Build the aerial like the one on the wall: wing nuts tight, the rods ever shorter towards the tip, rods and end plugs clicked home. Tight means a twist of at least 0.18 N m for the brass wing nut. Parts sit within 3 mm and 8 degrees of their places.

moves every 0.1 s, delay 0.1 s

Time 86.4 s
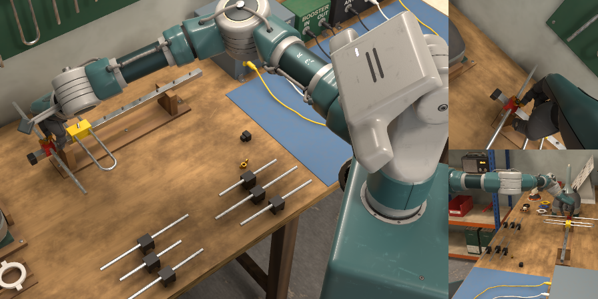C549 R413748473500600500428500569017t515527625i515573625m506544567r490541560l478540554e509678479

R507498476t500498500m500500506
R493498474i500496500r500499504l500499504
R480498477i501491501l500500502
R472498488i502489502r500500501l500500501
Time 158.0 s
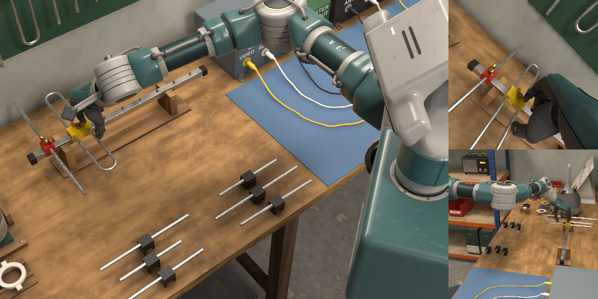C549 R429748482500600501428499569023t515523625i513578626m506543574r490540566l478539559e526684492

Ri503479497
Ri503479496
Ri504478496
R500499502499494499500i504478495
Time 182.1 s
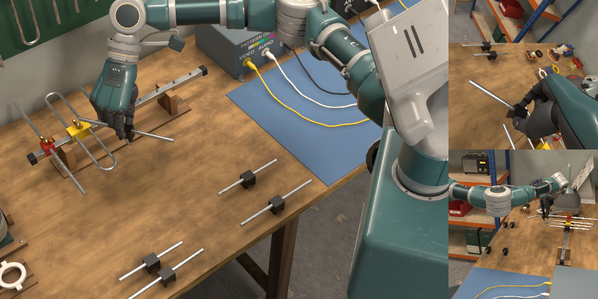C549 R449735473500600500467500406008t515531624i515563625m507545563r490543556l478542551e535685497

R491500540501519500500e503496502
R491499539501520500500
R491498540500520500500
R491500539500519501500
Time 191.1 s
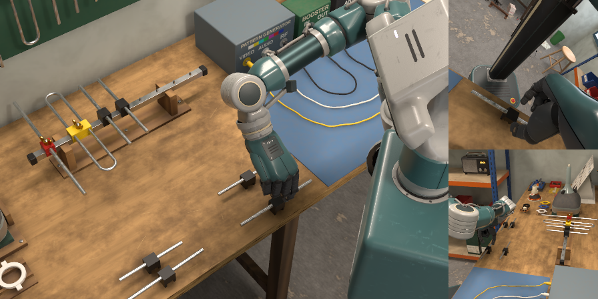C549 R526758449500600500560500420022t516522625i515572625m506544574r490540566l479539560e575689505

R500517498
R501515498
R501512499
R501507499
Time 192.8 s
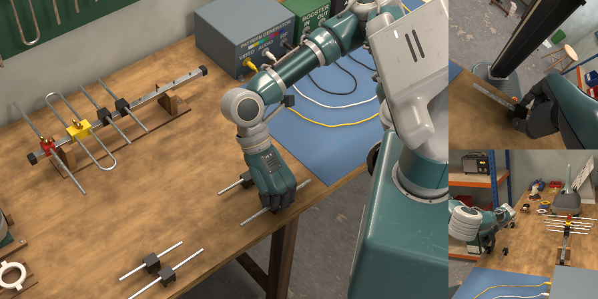C549 R526766449500600500560500420009t515530625i515564626m506544574r490540566l479539560e573692505

R501495499t502515495m500500497l501501497
R501485499t502515495i503486495m500500497r500500497l501501497
R500472499500501500500i502486496m500500497r500500497e506489501
R500459499500503500500m500500497r500500497l500500498e509484501
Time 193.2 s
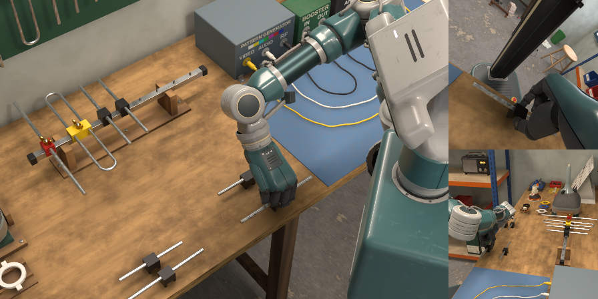C549 R526762449500600500560500420008t515531624i516563625m506544570r490540562l479540556e573691505

R498453500500507500500m500500497r500500497l500500498
R495453503500513500500
R490459508500518500500t501514496m500500497r500501497l500501498
R484467513500520500500
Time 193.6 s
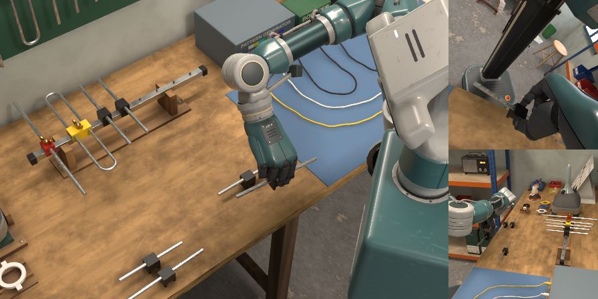C549 R524744450500600500549500413007t515532624i515563626m506544567r490540559l479540554e578685506

R478476518500519499500m500500497l500501498
R472484522500519499500r499501498l500501498
R466490526500519500500
R463495529500520501500m500501498
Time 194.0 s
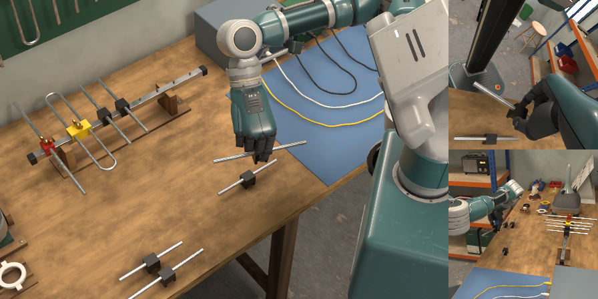C549 R515736458501600500524500403008t515531624i515563626m506544564r490541557l478542551e581683505

R461498531500519501500r500502499
R461500531500519500500
R460500531500519500500
R460499531501519501500e481501500
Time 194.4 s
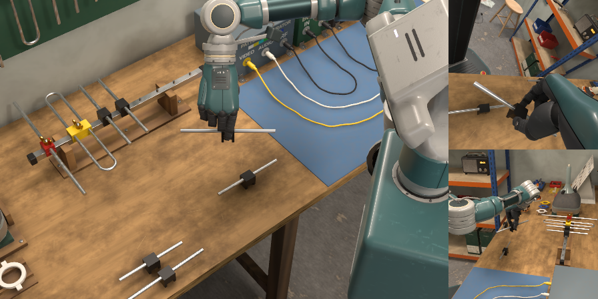C549 R499735471501600499497499400008t515531624i515563626m506545562r490543556l478542551e576684506

R461499531501519501500e481498500
R461499532501520501500
R461499532501520500500
R460499531501519500500
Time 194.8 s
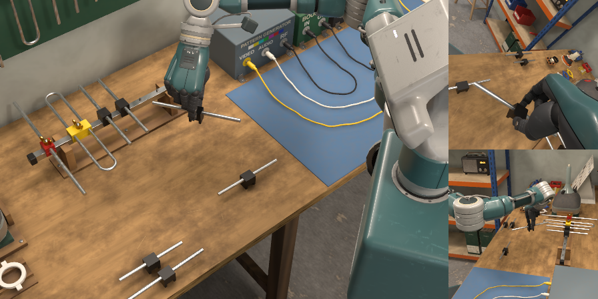C549 R482735485500600500469500405008t515531624i515563626m506545562r490543556l478542551e568684506

R460499531500519501500
R460499531500519501500
R461499531501519501500
R461499530501519500500e467498492
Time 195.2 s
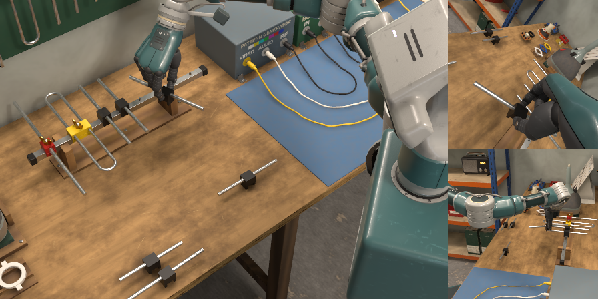C549 R466735498500600499445499416008t515531624i515563626m506545562r490543556l478542551e557685504

R465505528501519500500
R471514522501518501500
R482521514501514501500
R492521506501510501500i503485495
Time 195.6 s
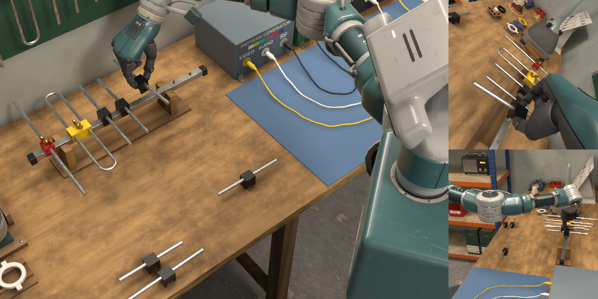C549 R453739509500600499426500433008t515531624i515563626m506545562r490543556l478542551e545685501

R498516501
R501508499501502500500
hold
R501499498
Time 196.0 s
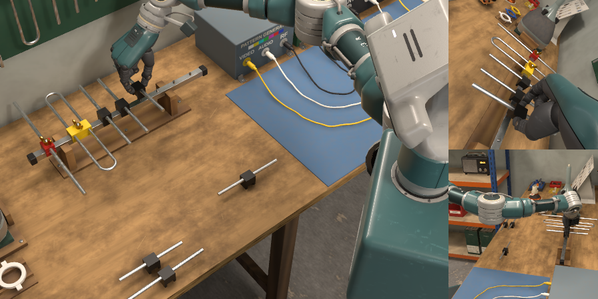C549 R451745511500600500421500438008t515531624i516563625m506545562r490543556l478542551e545688501

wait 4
R501498498
hold
hold
hold
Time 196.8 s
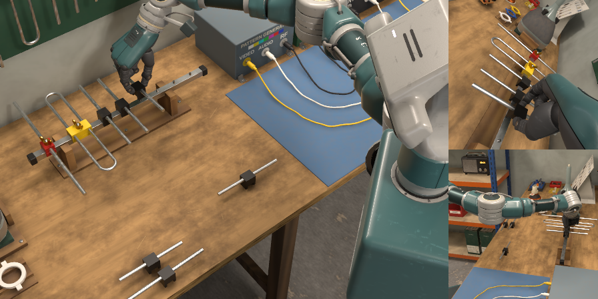C549 R451744511500600500421500438008t515531624i516563625m506545562r490543556l478542551e545688501

R502503499499502502500
R502506499499503503500
R502508499499503503500
R501508498
R501508499
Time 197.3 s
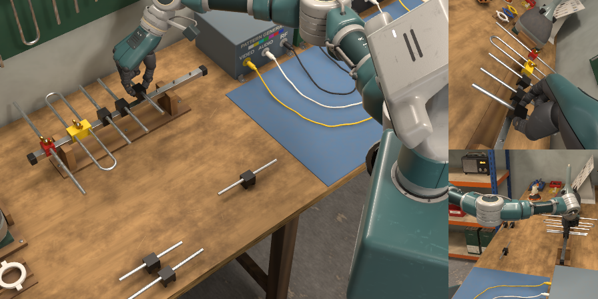C549 R452746511497600499420497441008t515531624i516563625m506545562r490543556l478542551e547689502

R500507499
R500506499
R501505498
R501503498
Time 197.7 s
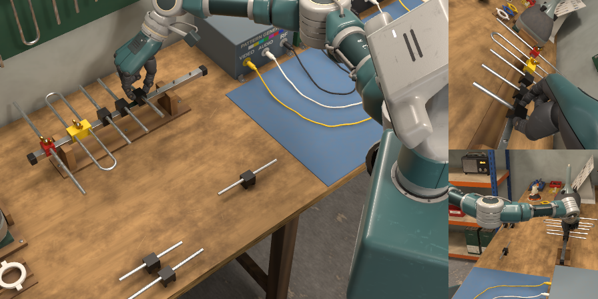C549 R452750511497600499419497441008t515531624i516563625m506545562r490543556l478542551e547691501

Rt502514496
hold
hold
Rt501507498i500493498
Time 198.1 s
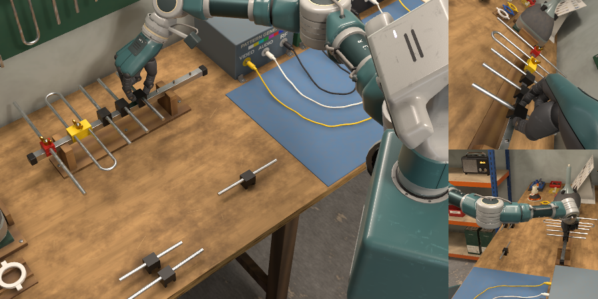C549 R452750511497600499419497441008t516531624i516563625m506545562r490543556l478542551e547691501

R500499499t499500500i500500501
Rt500499500i500501500
R501498499t500499500i501501500
R501497499t500498500i500502499
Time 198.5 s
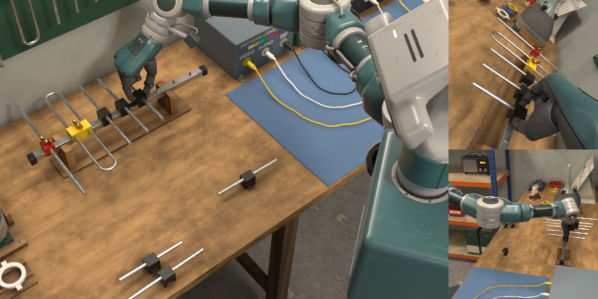C549 R452750511497600499419497441010t516530624i516564626m506545562r490543556l478542551e547691501

R501495499t500498500i500503500
R502490499501500499500t500493500i500507500m500499504r500498504l500499503
R504486501501500497500i499505500m500498507
R510488507501500497500m500498508r500498507l501498506
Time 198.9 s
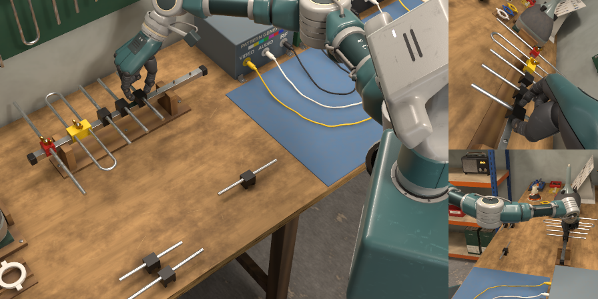C549 R452749511497600499419497441015t516527624i516568626m506545563r490543556l478542551e547690501

R515495512i499501500m500499507r500500504l500499503
R514503510m500501505r500500504l500500503
R507509504m500500502r500500502l500500502
R501512499m500501502r500500502e498502498
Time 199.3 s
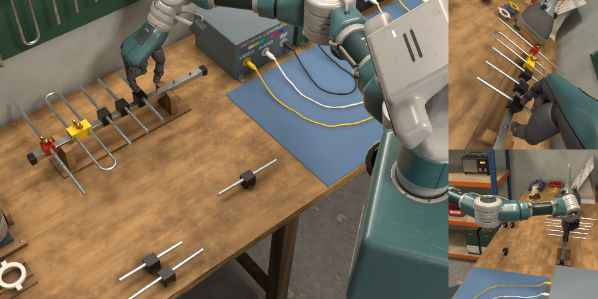C549 R456746515500600500419500441020t515522624i515571626m506543572r490541563l478540556e549689502

R501517499r500500502
R502521499l501500501
R502524499r500499501
R503524500i499504501r500499501
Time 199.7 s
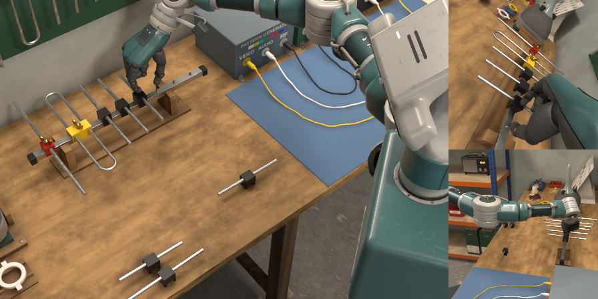C549 R456747514497600499419497441019t515522624i515568624m506544574r490541565l478540558e549690502

R504524501i499506502l500499501
Ri499507503
Ri499508503
Ri499509503
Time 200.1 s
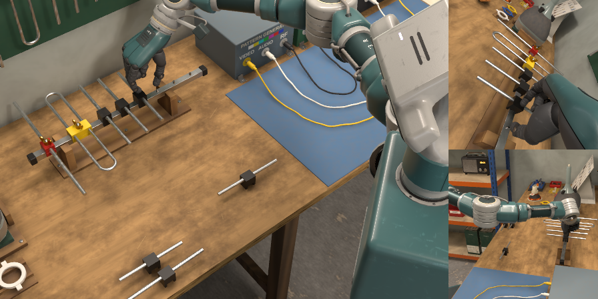C549 R456748514496600498419495441019t515522624i515567623m506544574r490540566l479539559e549690502

R503520501t500502500i500505502
R503514500t500507499i500499501m500500499r500500499l500500499
R503506500t500512497i501493499m500500497r500500497l501500497
R503497500t500514497i501489498
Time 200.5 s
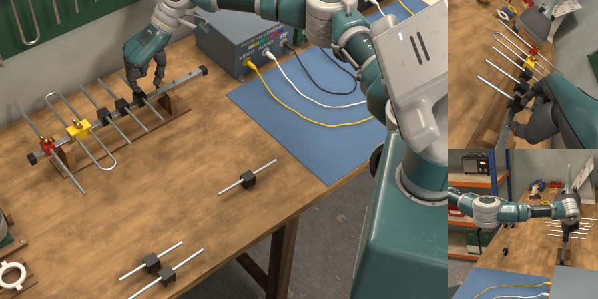C549 R456747514496600498419496441018t516524624i515568624m506544574r490540566l479539559e549690502

R503488500t501511498i502488498m500500497r500500497l501501497
R502478498t499492502i499505501m500500502r500500502l500500502
R503475488501504500500t499488503r500500502l500500502
R505481473501511500500i498510502
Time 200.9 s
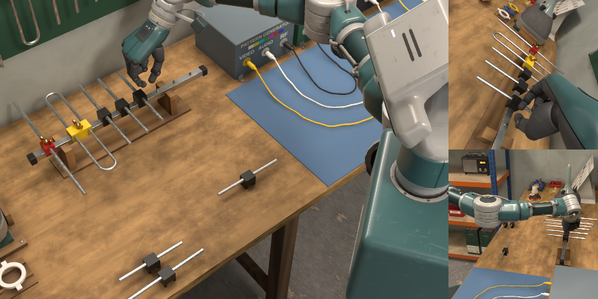C549 R456744515500600499419499441002t516536622i517560623m507544571r490540563l479539557e550688502

R507490459501516499500m500500502r500500501l500500501e528489507
R508495450500519500500l500500501e527489506
R509499445499519500500
R509500443499520500500
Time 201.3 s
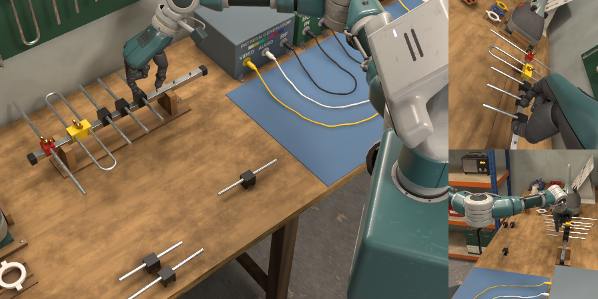C549 R459739501500600501409501458018t515524625i515570625m507544574r490540566l479539559e560683505

R509500443499520500500
R509499443499520500500
R509500444500520500500
R509500444500520500500
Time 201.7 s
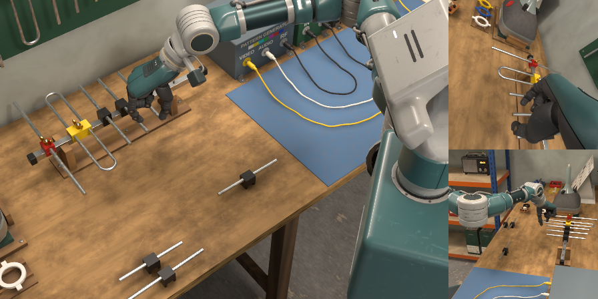C549 R462739479500600500401500484018t515524625i515570625m507543574r490540566l479539559e564682506

R509500444500520500500
R508499444499520500500
R508500444499520500500e461503491
R509500444500520500500e452501486
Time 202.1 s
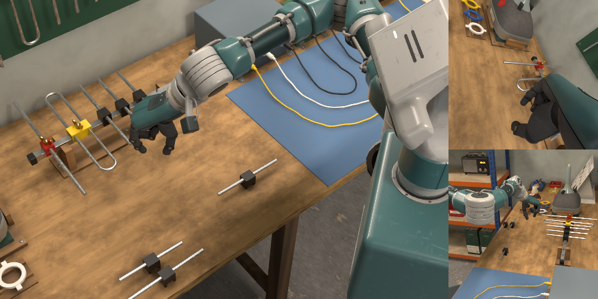C549 R465738457500600500401500511018t515524625i515570625m507543574r490540566l479539559e555683504

R509500444500520500500
R509500444500520500500
R509500444499520500500
R510501445500520500500
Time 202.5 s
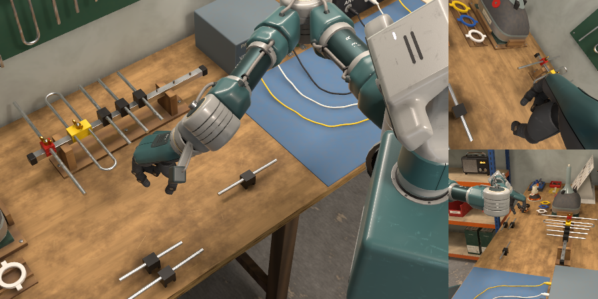C549 R468738435500600500407500538018t515524625i515570625m507544574r490540566l479539559e534685497

R509506448500520499500e443505454
R508515453500520499500e449499451
R506525464500519500500e460494456
R505536475500518500500e470495463
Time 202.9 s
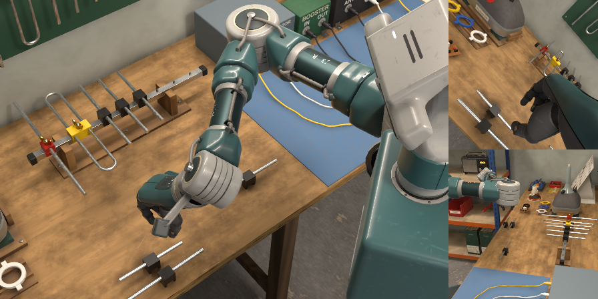C549 R471741414500600500421500562018t515524625i515570625m507544574r490540566l479539559e510687478

R503537487500514500500e480493473
R501530494500510500500e488498482
R500518498500505500500e495501492
hold
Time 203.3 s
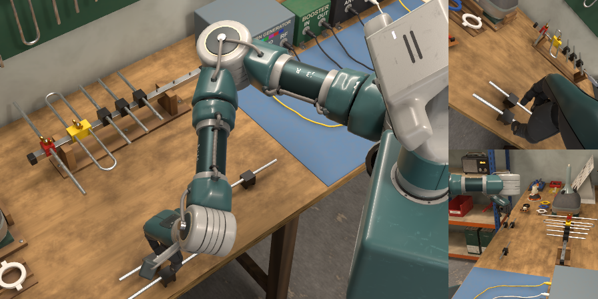C549 R472755407500600500435500576018t515524625i515570625m507543574r490540566l479539559e500685466

hold
R501500499500500500500
hold
R501501499
R500506500
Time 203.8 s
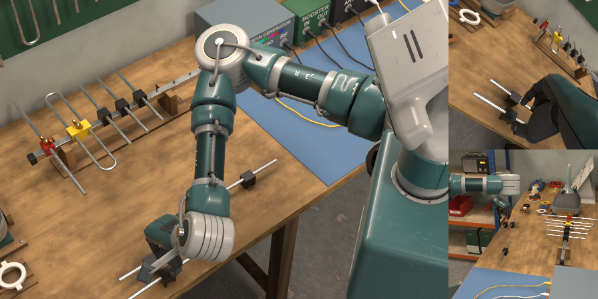C549 R472757407500600500437500577018t515524625i515570625m507543574r490540566l479539559e500686465

R499512500500501500500
R499516500
R499517499
R500515500
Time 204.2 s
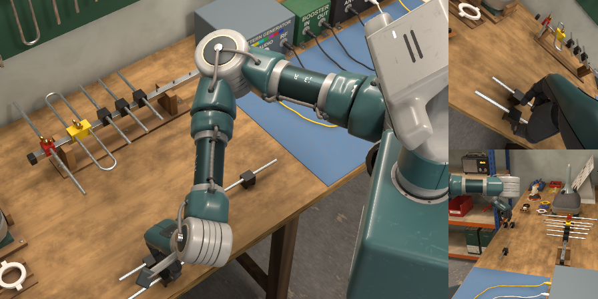C549 R472762408500600500437500578018t515524625i515570625m507543574r490540566l479539559e500688465

R501512500
R501507499
hold
hold
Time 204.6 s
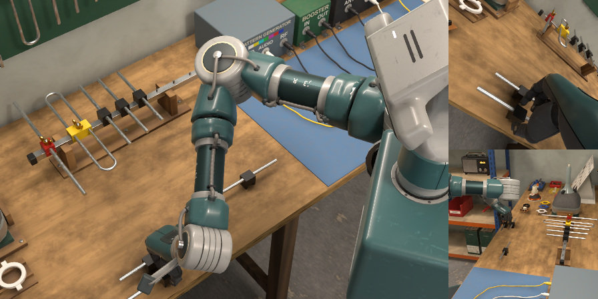C549 R472766408500600500437500578018t515524625i515570625m507543574r490540566l479539559e500692465

hold
hold
hold
R500500500
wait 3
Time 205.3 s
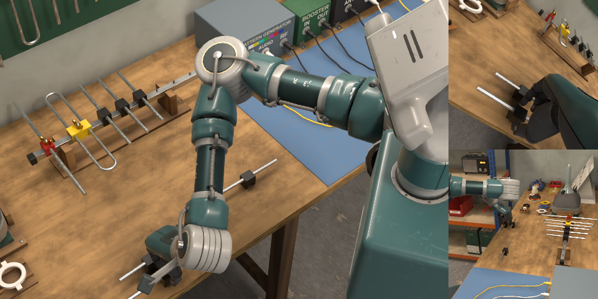C549 R472766408500600500437500578018t515524625i515570625m507543574r490540566l479539559e500692465

Rt500507500i500496500
hold
Ri500496500
Rt500505499i500496500
Rt500505500i500496500
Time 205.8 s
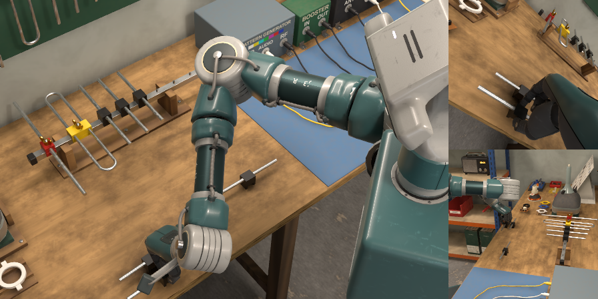C549 R472766408500600500437500578010t515530625i515566625m507543574r490540566l479539559e500692465

Rt500501500i500499500
Rt501505498i501495498m500500499
Rt502511496i502490497m500500497r500500497l500500498
Rt501515495i502486496l501500497
Rt501514496m500500497r500500497
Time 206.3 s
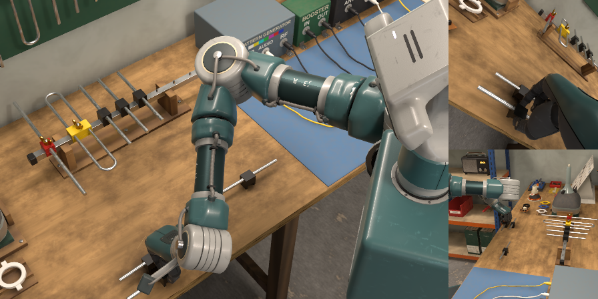C549 R472766408500600500437500578008t515532624i515565625m507544573r490540565l479539559e500692465

R501494499t501513496m500500497r500500497l501501497
R501485499m500500497r500500497e499488501
R501471499500499500500m500500497r500500497l500500498
R500458499500497500500m500500497r500500497l500500498e501471505
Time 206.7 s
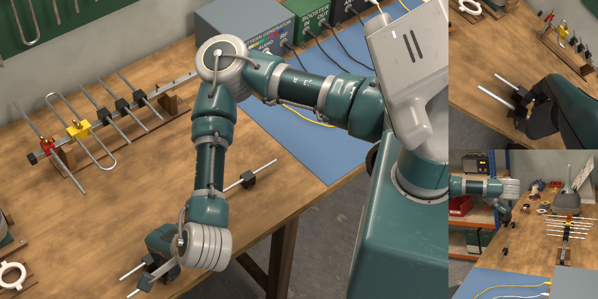C549 R472764408500600500437500578007t515532624i515564625m507544570r490540561l479540555e500690465

R500451503500493500500
R499450509500487500500m500500497r500501498l500501498e514451520
R499457519501482500500e524453528
R498466528501480500500m500500497r499501499l500501498
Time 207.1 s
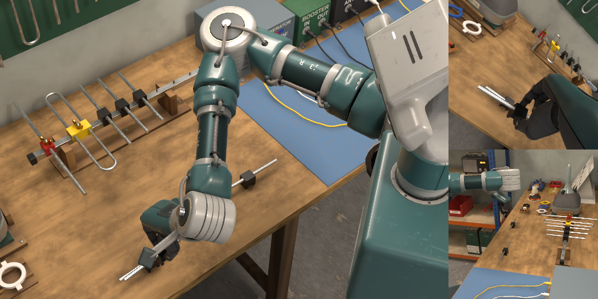C549 R472746410500600499430500572007t515532624i515564625m507544566r491540558l479540553e503676470

R497477537500480500500e547488548
R495486545500481500500m500501498r499501499l500501499e556498552
R494493551500481500500
R494497554501480500500
